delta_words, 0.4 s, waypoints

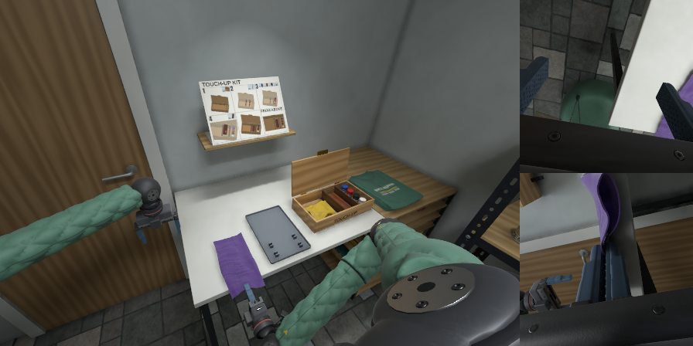R -45 778 425, -42 0 91, 0 100 0, 3. L -366 620 539, 0 100 0, 91 0 42, 110. Base. Head -35 32. Camera 782, 0 54 84, 100 0 0

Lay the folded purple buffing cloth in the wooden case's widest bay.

R up 5 tipnear 2 tipright 1 close 3 L right 0 B500500500 E501500
